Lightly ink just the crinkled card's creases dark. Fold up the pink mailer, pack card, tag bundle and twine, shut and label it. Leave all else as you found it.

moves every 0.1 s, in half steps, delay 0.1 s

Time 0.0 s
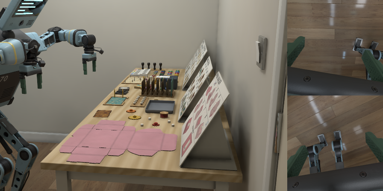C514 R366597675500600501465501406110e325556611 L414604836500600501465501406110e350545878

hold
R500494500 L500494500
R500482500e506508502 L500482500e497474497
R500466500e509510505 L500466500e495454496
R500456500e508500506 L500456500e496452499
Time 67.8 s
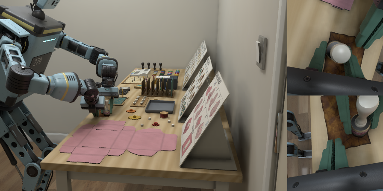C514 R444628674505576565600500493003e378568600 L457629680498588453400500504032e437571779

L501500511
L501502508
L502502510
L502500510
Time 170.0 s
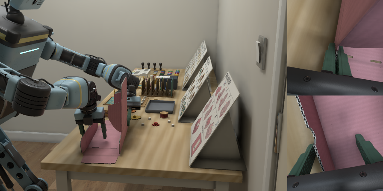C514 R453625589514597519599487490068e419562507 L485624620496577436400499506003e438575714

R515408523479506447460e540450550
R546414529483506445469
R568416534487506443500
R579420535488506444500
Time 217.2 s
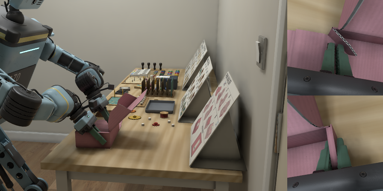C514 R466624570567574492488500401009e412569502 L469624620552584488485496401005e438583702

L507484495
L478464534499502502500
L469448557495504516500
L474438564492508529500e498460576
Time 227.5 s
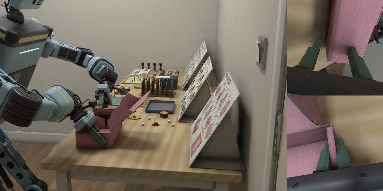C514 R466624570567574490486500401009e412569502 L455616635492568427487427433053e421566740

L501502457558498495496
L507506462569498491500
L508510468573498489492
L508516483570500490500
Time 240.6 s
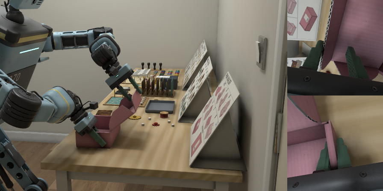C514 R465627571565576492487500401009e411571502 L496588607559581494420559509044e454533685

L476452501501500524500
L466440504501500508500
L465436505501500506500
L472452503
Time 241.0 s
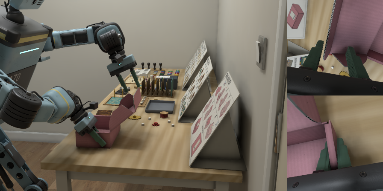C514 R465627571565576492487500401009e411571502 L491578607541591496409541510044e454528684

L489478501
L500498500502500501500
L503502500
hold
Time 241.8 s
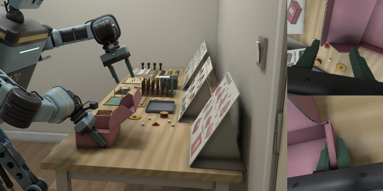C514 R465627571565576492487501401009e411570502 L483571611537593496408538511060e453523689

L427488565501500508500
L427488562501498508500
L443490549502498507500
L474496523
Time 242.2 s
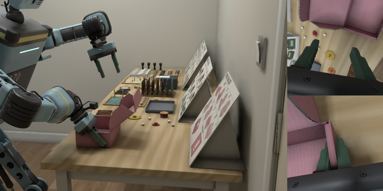C514 R465627571565576492487500401009e411570502 L467568625533594496406533510060e449522703

L495500503
hold
hold
R501502498498500493525 L497520539501500506540
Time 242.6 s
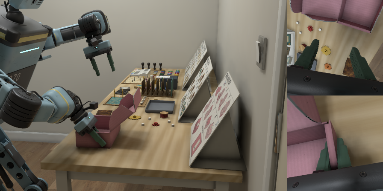C514 R465627571565576492487500401009e411570502 L463567628531595497406531510060e448521705

R499494502498498493500 L491540578501500511540
R498488506499496494500 L489548596500498513540e460530594
R495480506500496500510 L488546595501498511526
R473452504499496520500e512460492 L487544592501498511500
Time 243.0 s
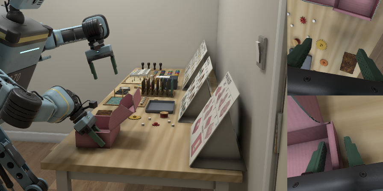C514 R465625571566575493489500401034e411570502 L461574641525597497404525510092e443526719

R449426503499492540500e517434488 L487546592503498513500
R437416498497484549500 L489548594503498513500
R436424490494476549500 L489548594501498511500
R449438474492460545500 L487544592501498511500
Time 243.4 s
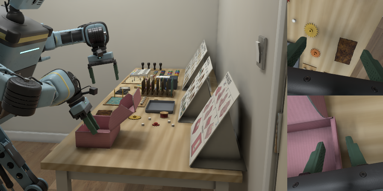C514 R455612572546589496496497400040e413559499 L458584662516599499402516509104e431533736

R457454461489442542500 L487546592501500511500
R461462453490434541500 L489546591501500511500
R462464451490432538500 L489546591503498513500
R465466457491430531500 L488546588503498513500
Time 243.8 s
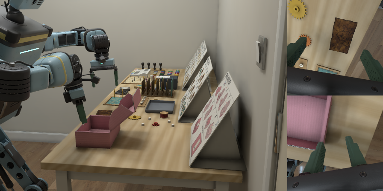C514 R444599563514599502542496409040e408547491 L455596684507600499401507508104e410540751

R466470462492428522500 L489550578501498511500
R469476472494426513500 L491564544501498508500
R472480477498424506500e478482482 L494572511
R474482479499422502500 L498548496
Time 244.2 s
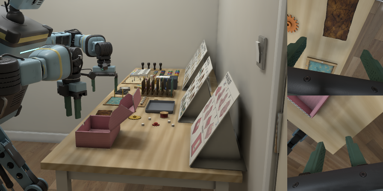C514 R437593557501600500580500440040e404544488 L452606698500600500400500507104e403542755

R475484483500428500500 L500516497
R483490489499456502500
R495496496499484502500
R502500501 L500500500
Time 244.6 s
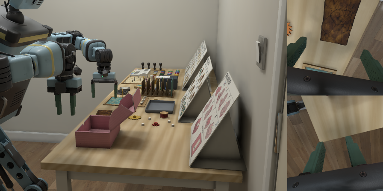C514 R432590553500600500599500484040e400541484 L452612697499600500400499507104e404543754

hold
hold
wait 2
L500498500
hold
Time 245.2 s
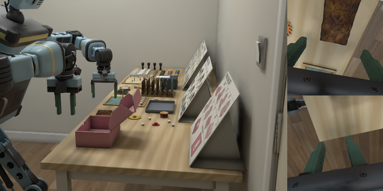C514 R433590553500600500599500485040e400541484 L452612697500600500400499507104e404543754

hold
hold
L497536472498498499488e524504489
L493570448498496499500
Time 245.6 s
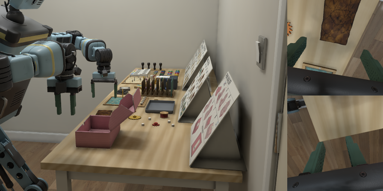C514 R433590553500600500599500485040e400542484 L452615695500600500400500506101e406543753

L495576455
L498564478
L498550493
L497536497
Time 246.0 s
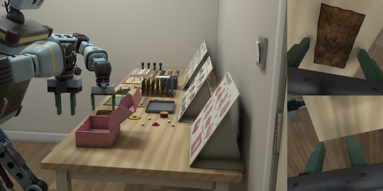C514 R433590553500600500599500485040e400542484 L451628689500600500400500505092e413547750

L498520499
hold
hold
hold
L501504498500500500488
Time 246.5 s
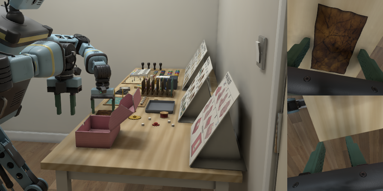C514 R433590553500600500599500485040e400542484 L451631688500600500400500505092e414549749

L501502498500500500480
hold
hold
hold
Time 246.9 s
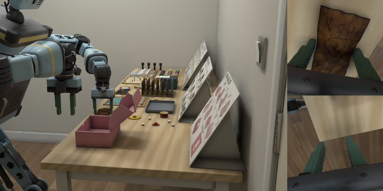C514 R433590553500600500599500485040e400542484 L451631688500600500400500505072e414549749

hold
hold
L502502501500500500493
R500500500
hold
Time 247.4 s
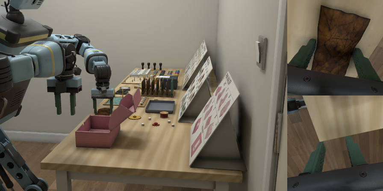C514 R433590553500600500599500485040e400542484 L451631688500600500400500505065e414549749

hold
L499502502
hold
L499494502
L499478502
L500458500
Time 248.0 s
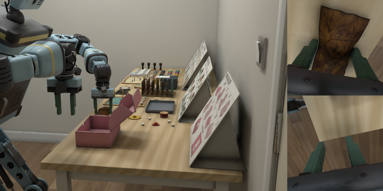C514 R433590553500600500599500485040e400542484 L451630688500600500400500505065e414548749

L500446500
L502434501
L500424500
L500420500
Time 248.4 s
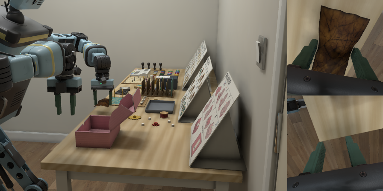C514 R433590553500600500599500485040e400542484 L451617688500600500400500505065e411545751

L500420500e493472505
L500438500
L500470500
hold
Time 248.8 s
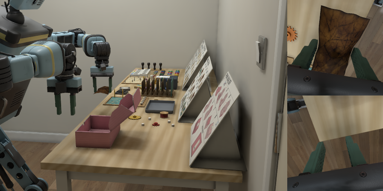C514 R433590553500600500599500485040e400542484 L451602688500600500400500505065e410540752

hold
hold
hold
L498498455
L496496409500502500500
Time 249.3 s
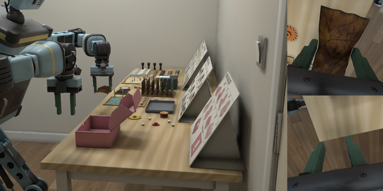C514 R433590553500600500599500485040e400542484 L451602688500600500400500505065e410540752

L495496391500504500500
L496496394500504500500
L496496394
L496496394500502500500e579494415
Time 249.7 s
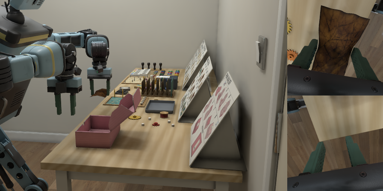C514 R433590553500600500599500485040e400542484 L451601664500600500400500507065e428540740

L494496393500504500500e572492407
L494496393e565496403
L496498394500504500500e557500397
L496494402
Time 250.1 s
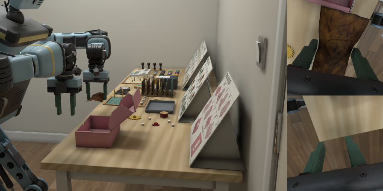C514 R433590553499600500599500485040e400542484 L450601641500600501400500509065e444540719

L498496439498502499500
L498500480
L500500500
hold
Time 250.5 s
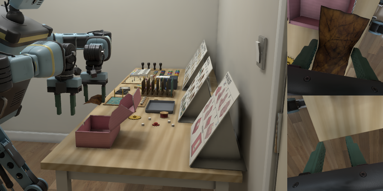C514 R433590553500600500599500485040e400541484 L449600630500600501401500511065e450540706

hold
hold
L508506458
L514514416500502500500
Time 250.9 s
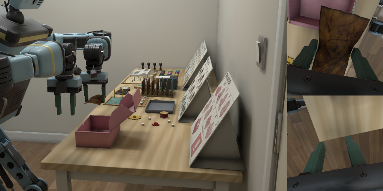C514 R433590553500600500599500485040e400541484 L450600629500600500401500511065e450540706

L516518397
L516518397e515508399
L515518402e508506401
L517522409498502499500e501512409
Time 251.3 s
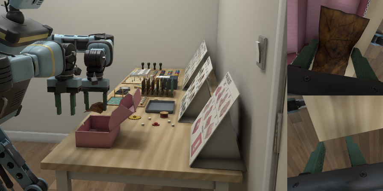C514 R433590553500600500599500485040e400541484 L453604607500600501401500512065e455542686

L517540434
L516558461
L514568486
L511570496
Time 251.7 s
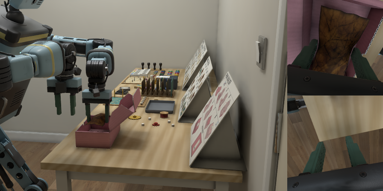C514 R433590553500600500599500485040e400541484 L457614595500600500401500512065e454547671

L506566499
L503558500
L500540500e497516497
L500526500500500500515
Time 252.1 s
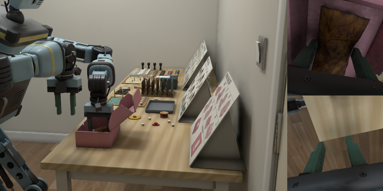C514 R433590553500600500599500485040e400541484 L458628595500600500401500513065e453555669

L500510500
hold
L500500500
hold
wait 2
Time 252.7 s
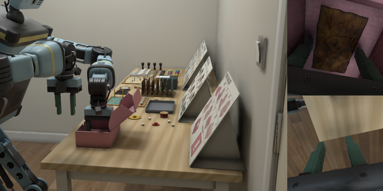C514 R433590553500600500599500485040e400541484 L458630595500600500401500512080e453556668

hold
L500464500
L499428502
L499412502
L492418504e507452511
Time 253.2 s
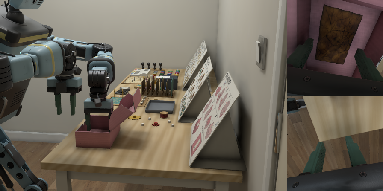C514 R433590553500600500599500485040e400541484 L458620595500600500401500513080e454553669

L470422509e506452512
L449428518500500500486e504460521
L455446546e504470547
L475462575e502478574
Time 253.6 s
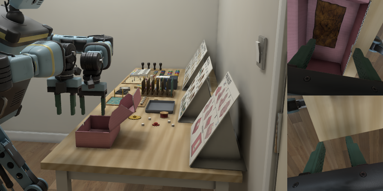C514 R433590553500600500599500485040e400541484 L451603598501600500401501513066e455543673

L490472595e497484593
L499476604500502503500e489486604
L502478607e480486607
L502480607502502501500e473488607
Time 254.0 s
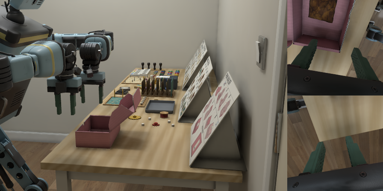C514 R433590553500600500599500485040e400542484 L448597618500600499401500513066e454539692

L499480607e464490605
L500478605500502500500e455490607
L500478605e446492605
L499482600502502501500e444496591
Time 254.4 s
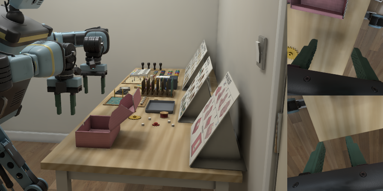C514 R433590553500600500599500485040e400541484 L448592641500600499401501515066e446536715

L500488561e464496551
hold
L501500498
L501502498
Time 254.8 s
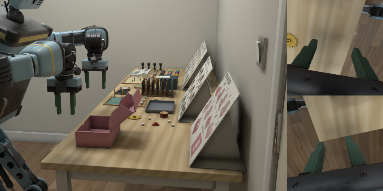C514 R433590553500600500599500485040e400541484 L448590652500600499401500516066e438535728

hold
B500501500
B500504500
B500507500
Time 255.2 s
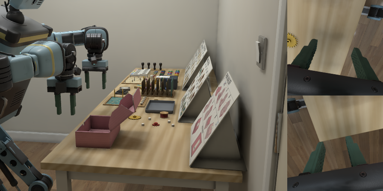C514 R433590553500600500599500485040e400542484 L448590652500600500401500516066e438535728

B500510500
B500512500
B500515500
B499518500
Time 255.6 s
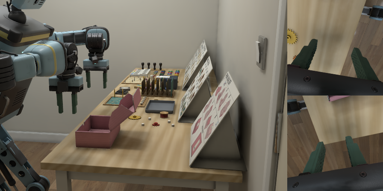C514 R433590558500600500599500485040e401542488 L448590657500600500401500516066e439535732

B499520500
B500522500
B500524500
B500527500
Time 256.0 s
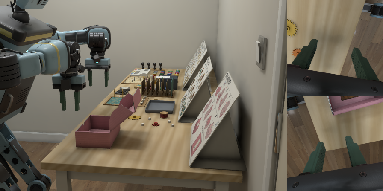C514 R435590568500600500599500485040e402542500 L450590667500600500401500516066e440535743

B499529500
B499531500
B499532500
B500534499
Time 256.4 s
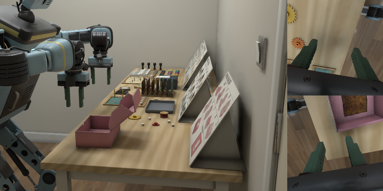C514 R436590582500600500599500485040e404542513 L451590681500600500401500516066e442535756

B500535499
B500536500
B499537500
B499538500
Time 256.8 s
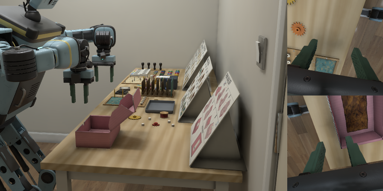C514 R438590595500600500599500485040e405542524 L454590694500600500401500516066e444535768

B499539500
B499540500
B499540500
B500540500
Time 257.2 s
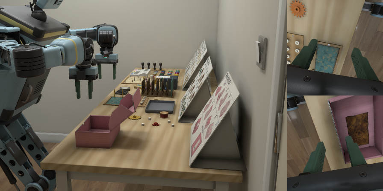C514 R441590615500600500599500485040e408542546 L456590713500600500401500516066e447535789

B500539500
B499539500
B499538500
B499538500
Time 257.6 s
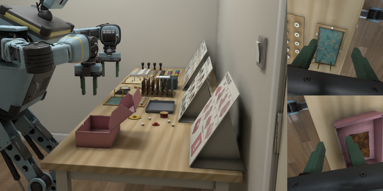C514 R443590629500600500599500485040e410542559 L458590728500600500401500516066e448535802

B500537500
B500536499
B499534499
B499533500
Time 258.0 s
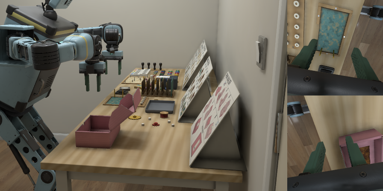C514 R445590645500600500599500484040e412542575 L461590744500600500401500516066e451535818

B499531500
B500529500
B500527500
B500526500
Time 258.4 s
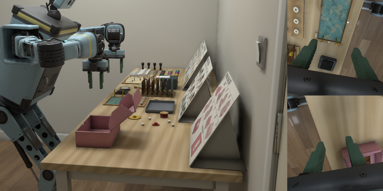C514 R447590659500600500599500484040e414542588 L462590757500600500401500516066e453535832

B499524500
B499521500
B500518500
B500515500
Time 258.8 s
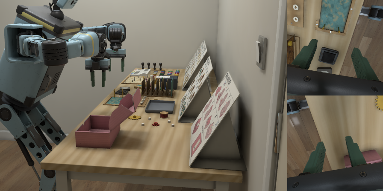C514 R448590669500600500599500484040e415542599 L464590767500600500401500516066e454535842

B500513500
B500511500
B500508500
B500505500
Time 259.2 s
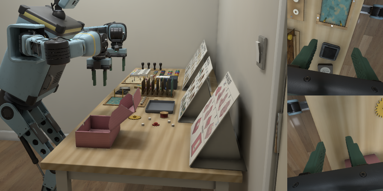C514 R449590674500600500599500484040e416542604 L464590773500600500401500516066e455535848

hold
hold
L521504540500504500538
L543506581500510500500
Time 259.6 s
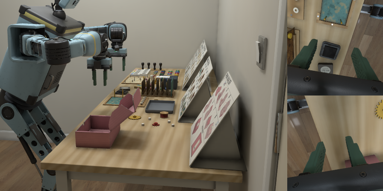C514 R449590674500600500599500484040e416542606 L465590774500600500401500517066e455535849

L549508599500512500500
L549508599500512500500
L549508596500510500500
L550508594500510500500e450500540
